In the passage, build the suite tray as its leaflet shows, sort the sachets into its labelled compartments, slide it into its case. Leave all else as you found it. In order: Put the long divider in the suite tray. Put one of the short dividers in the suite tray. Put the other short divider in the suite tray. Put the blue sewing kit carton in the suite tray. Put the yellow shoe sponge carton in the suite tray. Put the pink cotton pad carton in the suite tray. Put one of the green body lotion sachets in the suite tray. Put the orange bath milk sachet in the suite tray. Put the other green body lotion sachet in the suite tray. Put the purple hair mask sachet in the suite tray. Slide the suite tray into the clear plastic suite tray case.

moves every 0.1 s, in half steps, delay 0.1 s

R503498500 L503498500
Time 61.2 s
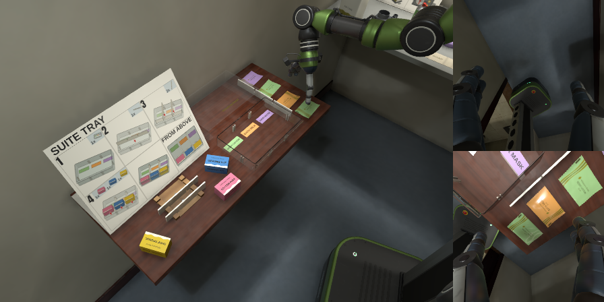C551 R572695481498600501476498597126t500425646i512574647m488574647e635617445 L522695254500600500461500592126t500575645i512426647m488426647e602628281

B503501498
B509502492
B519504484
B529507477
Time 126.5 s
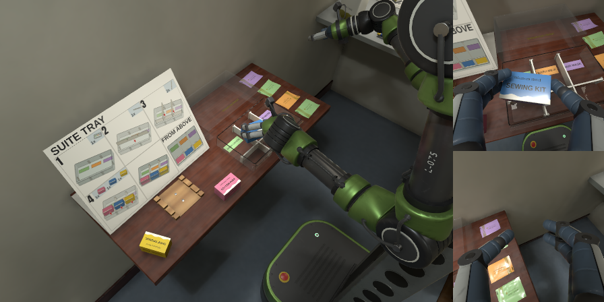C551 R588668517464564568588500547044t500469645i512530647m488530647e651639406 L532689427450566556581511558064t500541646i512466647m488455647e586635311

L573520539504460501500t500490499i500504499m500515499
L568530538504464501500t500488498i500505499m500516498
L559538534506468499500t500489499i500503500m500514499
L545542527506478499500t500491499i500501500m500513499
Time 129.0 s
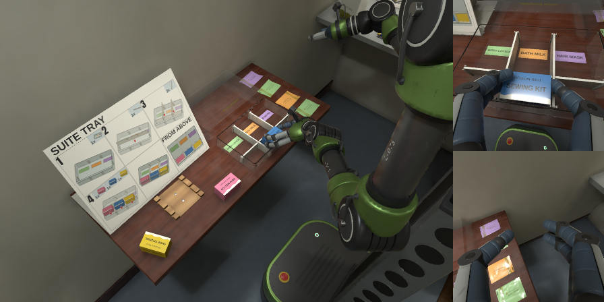C551 R588668517464564567588500547044t500469645i512530647m488530647e651639406 L547710436435565540560511579062t500541646i512469646m488455647e572638320

Lt500495500
Lt500494500i500498501
Lt500492499i500501500m500513499
Lt500494500m500508500
L501500498t500499500i500501500m500501500
L501502498t500502500i500498500m500499500
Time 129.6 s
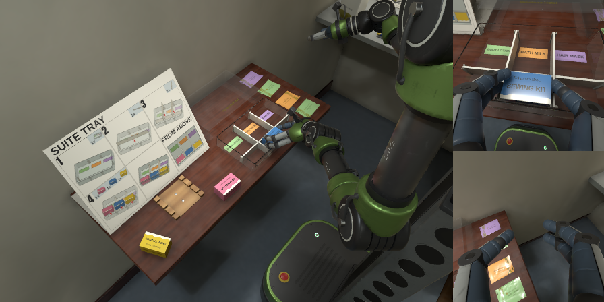C551 R588668517464564567588500547044t500469645i512530647m488530647e651639406 L547710436435565540560511579064t500542646i512467646m488456647e572638320

Lt500503500i500496500m500497500
L500494497t500504500i500495500m500497500
L498472496t500506500i500490500m500494500
L486450488503494500500t500508500i500485500m500492500
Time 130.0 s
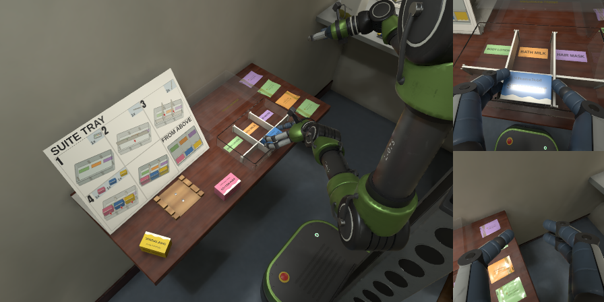C551 R588668517464564567588500547044t500469645i512530647m488530647e651639406 L547710436435565540560511579070t500545646i512463646m488453647e572638319

L463434472508486499500m500496500
L436432452512474496500m500499500
L405442433513460495500i500496500
L384458419510446492500
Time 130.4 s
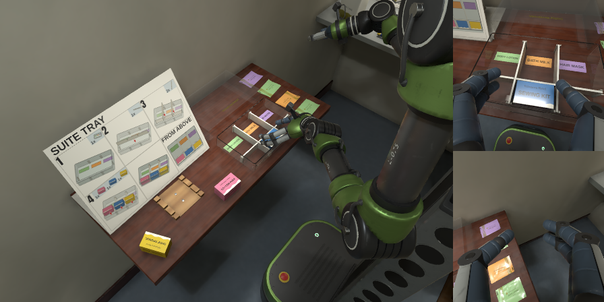C551 R588668517463564567588500547044t500469645i512530647m488530647e651639406 L540701431433564537554507584087t500552646i512450646m488448647e574636313

L369482408504438491500
L364500402500432490500
L364514398492428490500
L368522393491426489500
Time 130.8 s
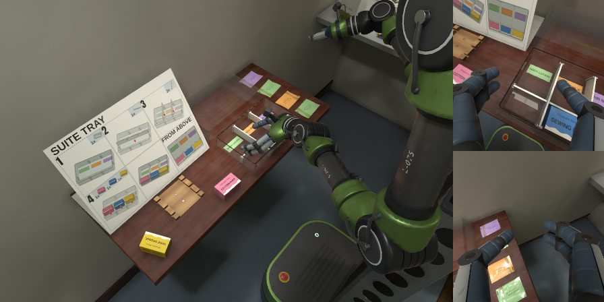C551 R588668517463564568588500547044t500469645i512530647m488530647e651639406 L521698417428568517525502597087t500552646i512449646m488448647e581636312

L369524387489426488500
L372522383488426486500
L375518378489426485500
L380512375490428483500
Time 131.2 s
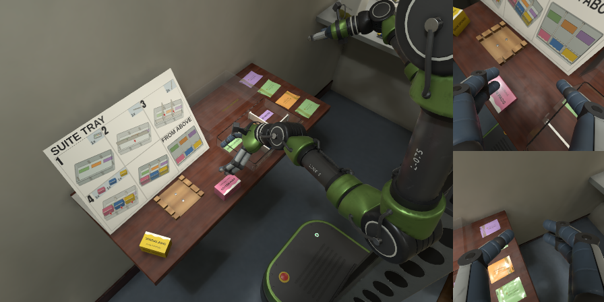C551 R588668517464564567588500547044t500469645i512530647m488530647e651639406 L500701399433573485486508599087t500553646i512449646m488448647e584637321

L384506370494432481500
L385500368497436483500
L385492364501440484500
L389490362505442489500
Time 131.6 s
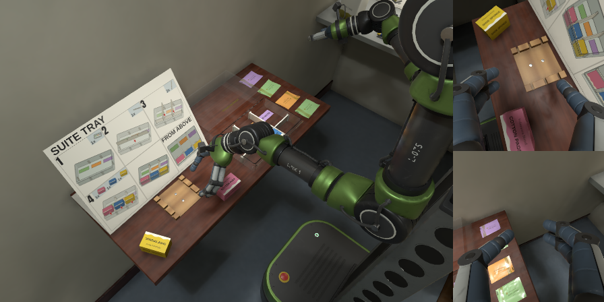C551 R588668517463564567588500547044t500469645i512530647m488530647e651639406 L482703379451578462453513588087t500553646i512449646m488448647e582639331

L392492358509442494500
L401496360510444500500
L414504369508446503500
L431508386505452506500
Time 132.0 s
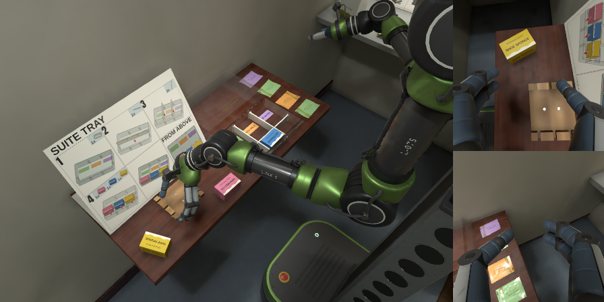C551 R588668517463564567588500547044t500469645i512530647m488530647e651639406 L466702358467582453430512570087t500553646i512449646m488448647e574640338

L452512412503462507500
L468510438503474507500
hold
hold
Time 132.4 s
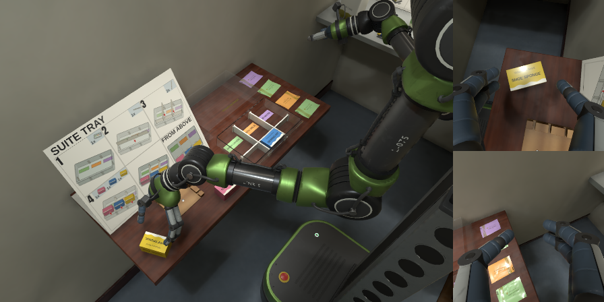C551 R588668517464564567588500547044t500469645i512530647m488530647e651639406 L458704344475583450417508555087t500553646i512449646m488448647e569640340

L500500493499498502500
hold
hold
hold
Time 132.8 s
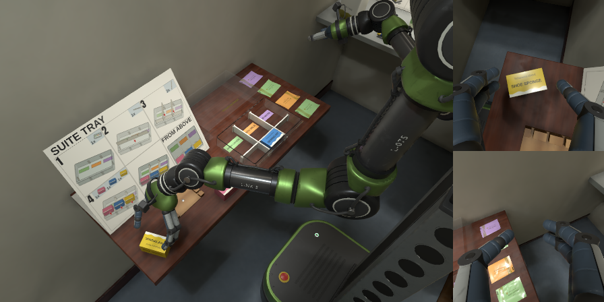C551 R588668517464564567588500547044t500469645i512530647m488530647e651639406 L458704343475582449416507554087t500553646i512449646m488448647e569640340

L500516493500498500500
L500534486
L500548486498498499500
L501550488
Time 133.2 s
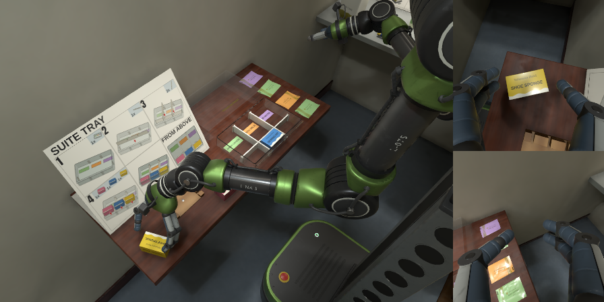C551 R588668517464564567588500547044t500469645i512530647m488530647e651639406 L458708341475582449415508553087t500553646i512449646m488448647e568640340

L500536493
hold
hold
hold
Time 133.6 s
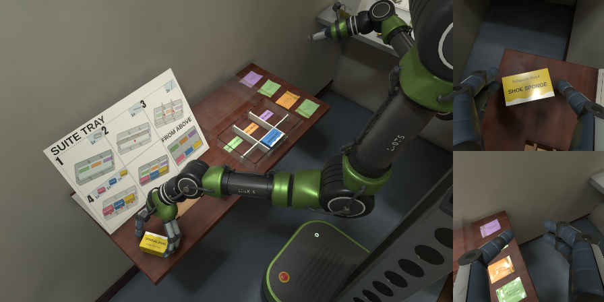C551 R588668517464564568588500547044t500469645i512530647m488530647e651639406 L458713341476582448415508553087t500553646i512449646m488448647e566640340

hold
L503500500t500496500i500505500m500504500
L501502498t500488500i500512500m500512500
Li500512500m500512500
L503498500t500497500i500503500m500503500
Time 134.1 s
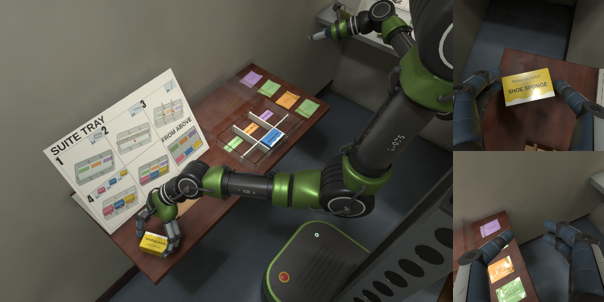C551 R588668517464564568588500547044t500469645i512530647m488530647e651639406 L458713341476582448415508553071t500544646i512457646m488455647e566640340

L507478505499504502500t500488499i500509500m500510500
L515458518498514503500t500476496i500517498m500519498
L536440547497530505500t500469492i500523496m500525496
L558434577497548505500t500476494i500515497
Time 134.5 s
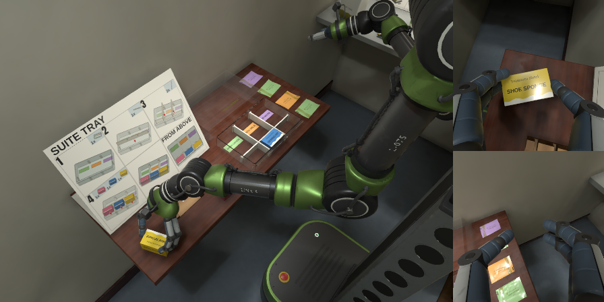C551 R588668517464564568588500547044t500469645i512530647m488530647e651639406 L459708343472581449419508558058t500537645i512472645m488453647e570640339

L585438606496560502500i500508499
L600446622496564499500t500487498i500502500m500523498
L612458630496564495500t500492500i500498501m500519499
L618468631496562492500t500495500i500495501m500516499
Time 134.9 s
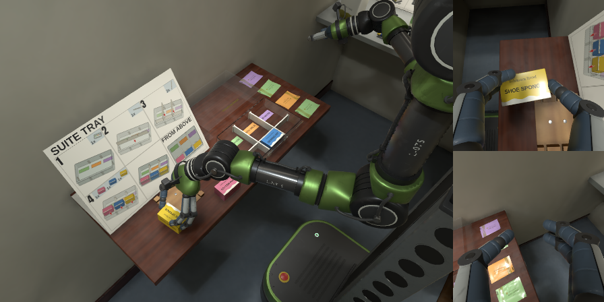C551 R588668517464564568588500547044t500469645i512530647m488530647e651639406 L473700361456580459441509580057t500537644i512473645m488452647e584639333

L620476633495562489500t500496500i500493501m500514499
L622482632496560488500t500497500i500493501m500513500
L625484632498560489500t500498501i500495501m500512500
L625486632501560488500t500498500m500511500
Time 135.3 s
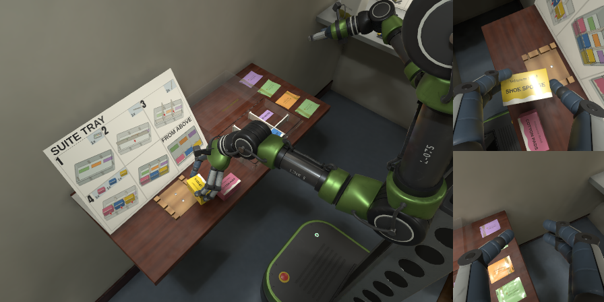C551 R588668517464564568588500547044t500469645i512530647m488530647e651639406 L491696382449581472470514594063t500540645i512466646m488454647e589637324

L625484632501560491500t500496500i500499500
L625484632503560492500t500492499i500503499m500514499
L624480633506562495500t500488499i500506499m500516499
L624480633508564496500t500487498i500506499m500517498
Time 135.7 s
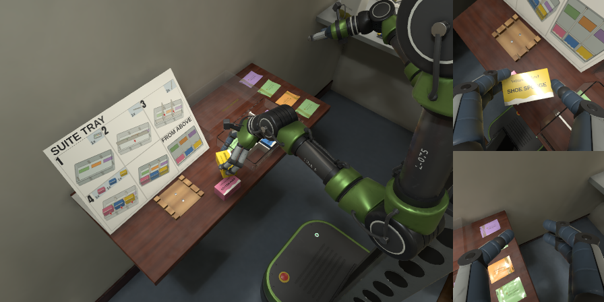C551 R588668517464564568588500547044t500469645i512530647m488530647e651639406 L510694403446583489503514599063t500541646i512467646m488455647e585637318

L622480632510566497500m500515499
L624480630511566498500t500491499i500501500m500513499
L626482630513568499500t500494499i500497500m500512499
L629486627513570499500t500496500i500496501m500511500
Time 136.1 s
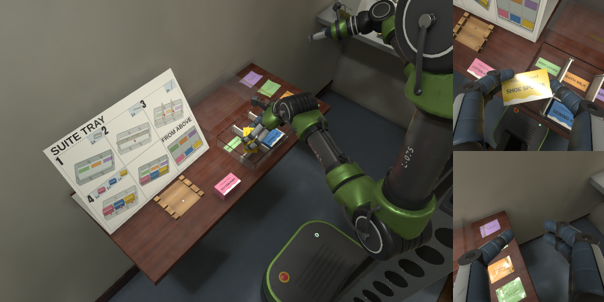C551 R588668517464564568588500547044t500469645i512530647m488530647e651639406 L529691424446583513537510593060t500540645i512470646m488454647e579638318

L630496625512572501500t500497500i500495501m500510500
L629508619510574502500
L620528608508570503500
L605544591503564502500t500493500i500501500m500514499
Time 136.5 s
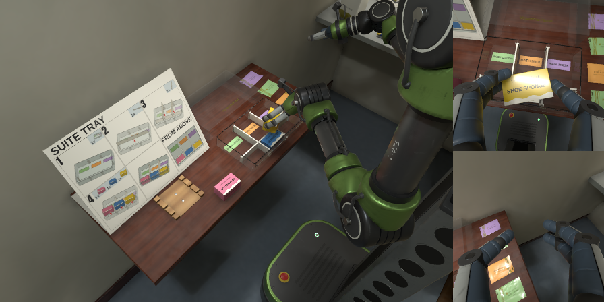C551 R588668517464564567588500547044t500469645i512530647m488530647e651639406 L549691443454581536569506572064t500541645i512466647m488455647e574639325

L579548565499550502500t500490499i500504499m500515498
L556544542496538499500t500489499
L531530522m500514499
Lt500491499i500501500m500512499
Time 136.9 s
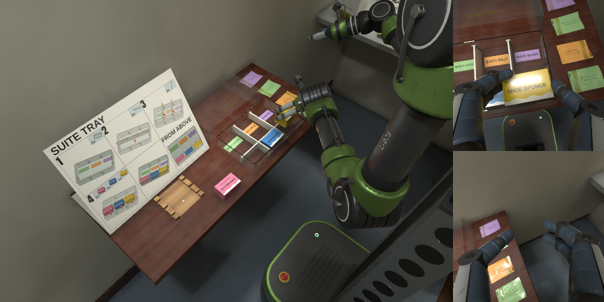C551 R588668517464564567588500547044t500469645i512530647m488530647e651639406 L559698452463582545583508554062t500541646i512469646m488455647e573640332

L506506502t500493499i500498500m500511499
L503502500500502500500t500495500i500497501m500510500
L501500498t500496500i500496501m500509500
hold
L501500498t500494500i500499500m500510500
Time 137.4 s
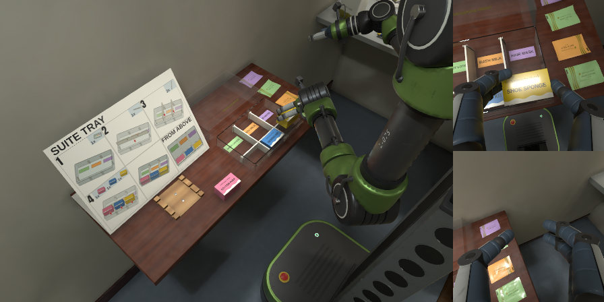C551 R588668517464564567588500547044t500469645i512530647m488530647e651639406 L560699453464582545585508553064t500541646i512466647m488455647e573640333

L501512498497498500500t500491499i500502499m500514499
L503524500496496502500t500490499i500504499m500515499
L508526499496496502500
L514522498i500502500m500513499
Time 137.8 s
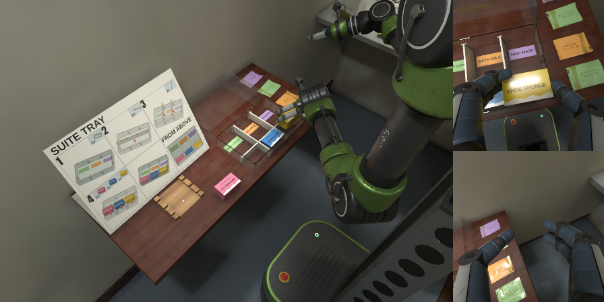C551 R588668517464564567588500547044t500469645i512530647m488530647e651639406 L560702453463582543584509554062t500541646i512469646m488455647e572640334

L512522496t500492499i500499500m500512499
L508526496t500494499m500511499
L504522498t500495500i500497501m500510500
Lt500496500i500497501
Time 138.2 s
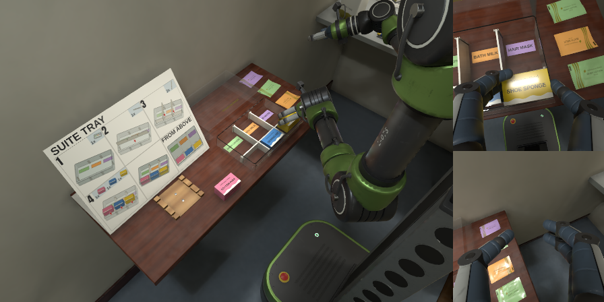C551 R588668517464564567588500547044t500469645i512530647m488530647e651639406 L562706453463582542583510554062t500541645i512468646m488455647e572640335

hold
Lt500494500i500500499m500512499
Lt500491499i500502499m500514499
Lt500489499i500503500
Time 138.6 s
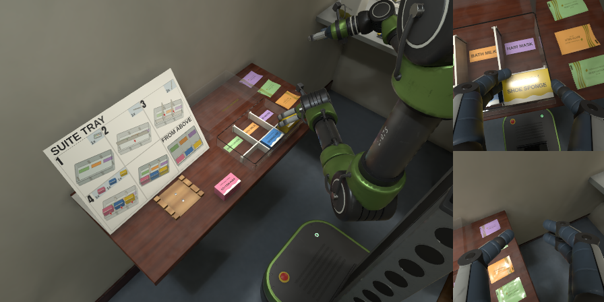C551 R588668517464564567588500547044t500469645i512530647m488530647e651639406 L562706453463582543584510554063t500542646i512467646m488455647e572640335

Lt500492499i500502500m500511499
L501500498t500498500i500499500m500504500
L501502498t500502500i500497500m500499500
Lt500503500i500496500m500498500
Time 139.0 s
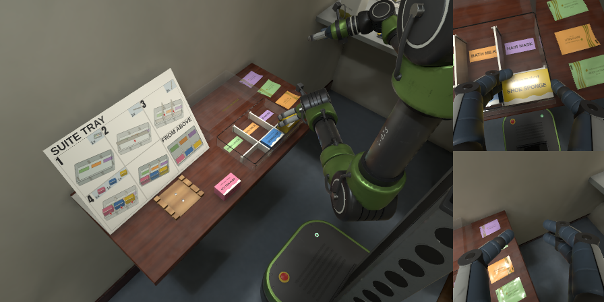C551 R588668517464564567588500547044t500469645i512530647m488530647e651639406 L562707453463582543584510554064t500542646i512468646m488454647e572640335

L501498498t500504500i500495500m500497500
L500478497t500504500i500494500m500496500
L499458494t500509500i500484500m500491500
L488444482497498498500m500494500
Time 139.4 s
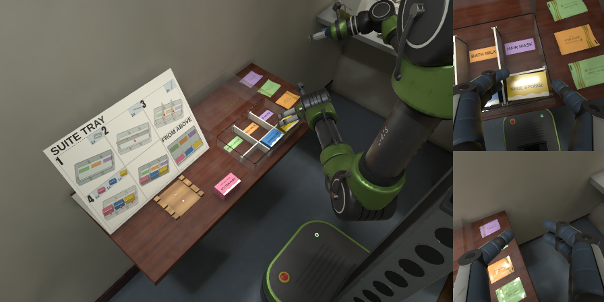C551 R588668517464564567588500547044t500469645i512530647m488530647e651639406 L562704453463582543584510554075t500547646i512460646m488450647e572640335

L474440464495496494500m500499500
L450448436489492488500t500502500i500495500
L428458408486490485500
L410470388485488482500
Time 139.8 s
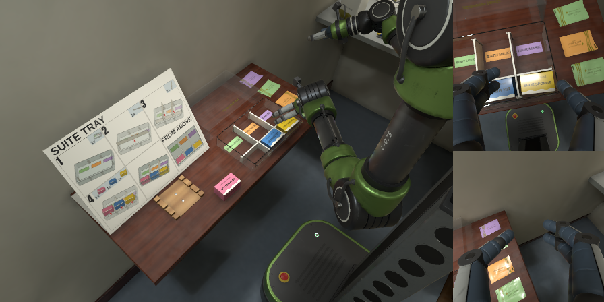C551 R588668517463564567588500547044t500469645i512530647m488530647e651639406 L555696445466586538582508556087t500553646i512449646m488448647e574639329

L399480376485488482500
L395490368484488484500
L394496365486490485500
L394502365486490488500
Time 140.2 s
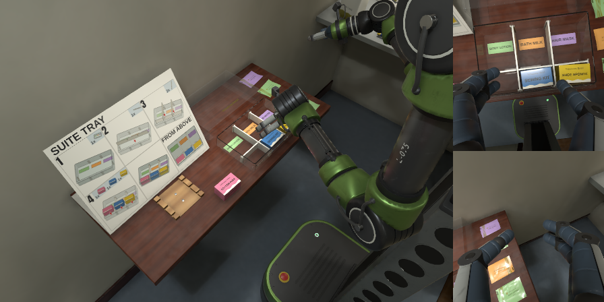C551 R588668517463564567588500547044t500469645i512530647m488530647e651639406 L539694425472592529580505560087t500553646i512449646m488448647e581638322

L394508365490492490500
L394516365
L396522366
L402530375
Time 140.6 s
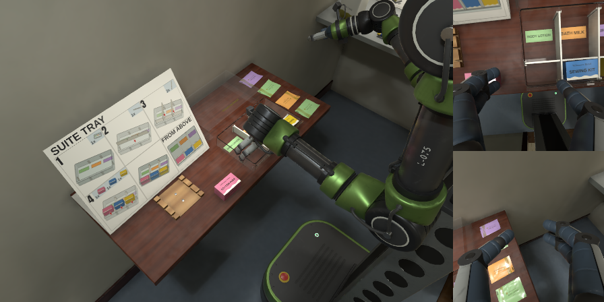C551 R588668517463564567588500547044t500469645i512530647m488530647e651639406 L523696405476594525578503563087t500553646i512449646m488448647e589637325

L413536388
L433540411
L453540438
L474530464
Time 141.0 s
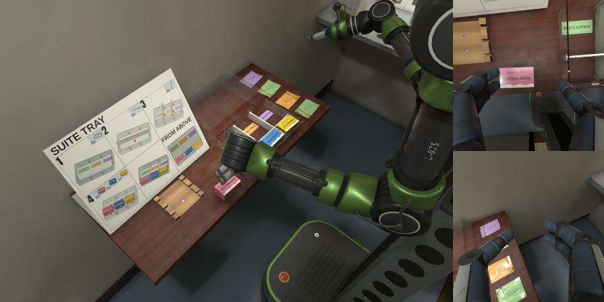C551 R588668517464564567588500547044t500469645i512530647m488530647e651639406 L511701390476594525578503563087t500553646i512449646m488448647e590638332

L488518482
hold
L500502497
hold
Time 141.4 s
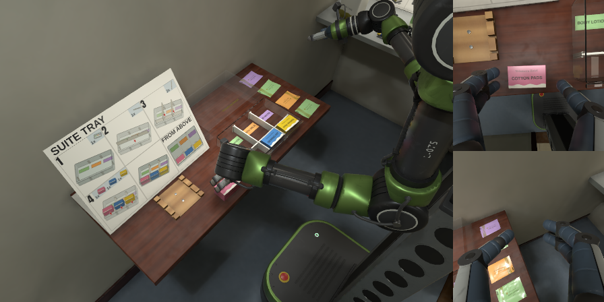C551 R588668517464564567588500547044t500469645i512530647m488530647e651639406 L509704388476594524578504563087t500553646i512449646m488448647e589638332

hold
L492518504
L486534510499500502500
L485550511
L490552508
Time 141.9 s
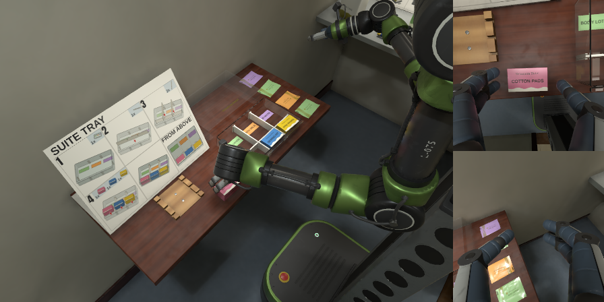C551 R588668517464564567588500547044t500469645i512530647m488530647e651639406 L508708389475594524578505563087t500553646i512449646m488448647e586639333

L496538502
L500520500
hold
hold
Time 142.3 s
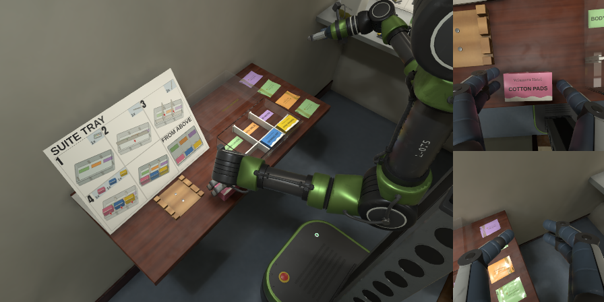C551 R588668517464564567588500547044t500469645i512530647m488530647e651639406 L507713389475594524578505563087t500553646i512449646m488448647e585639334

hold
L501502498t500496500i500505500m500503500
Lt500488500i500512500m500511500
Lm500511500
L501496498t500495500i500505500m500510500
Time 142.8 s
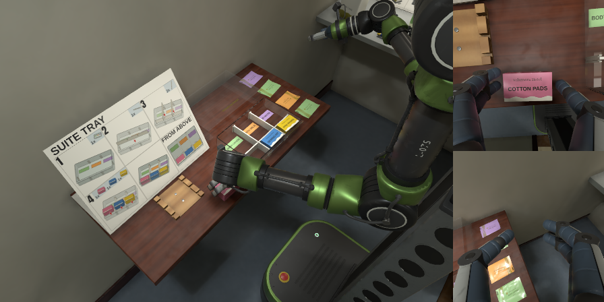C551 R588668517464564567588500547044t500469645i512530647m488530647e651639406 L507713389475594524578505563075t500546646i512455646m488454647e585639334

L503476500t500501500i500500501m500505500
L505450503t500494499i500505500
L515418518t500480497i500515498m500512498
L531400536t500468493i500523496m500520496
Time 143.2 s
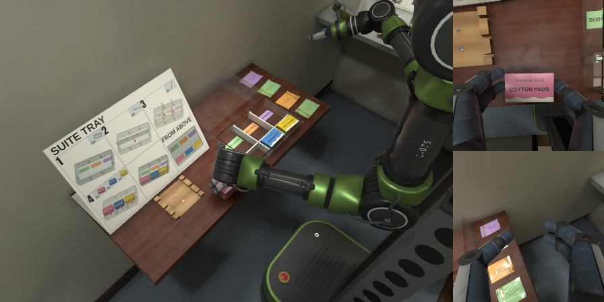C551 R588668517464564567588500547044t500469645i512530647m488530647e651639406 L507709390475594523577505563070t500545645i512456647m488458647e586639333

L552396566500498500500t500468493i500525496m500524496
L572406592t500472494i500519497m500528495
L588430615501496498500t500479496i500516498m500521497
L595458625503496500500t500484498i500512499m500517498
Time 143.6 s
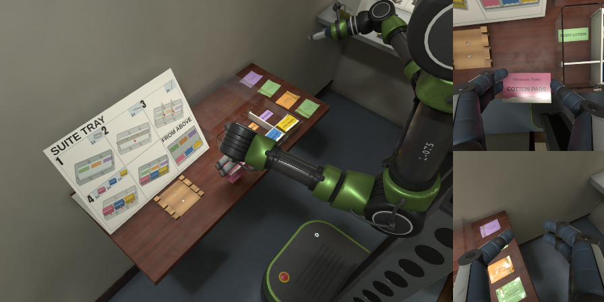C551 R588668517464564568588500547044t500469645i512530647m488530647e651639406 L515694400474594522577506564063t500539644i512461646m488457647e587638328

L589496616503496500500t500488499i500509499m500514498
L576526597t500490500i500507500m500513499
L552546566503498500500t500491500i500505500m500511499
L532552537t500492500i500504500
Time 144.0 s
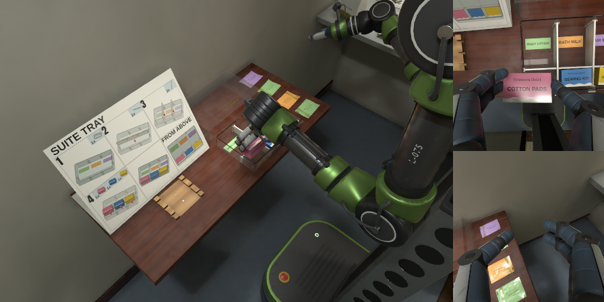C551 R588668517464564567588500547044t500469645i512530647m488530647e651639406 L528693418474594522575506565064t500541645i512462647m488457647e582639326

L516540516m500513499
Lt500490499
hold
hold
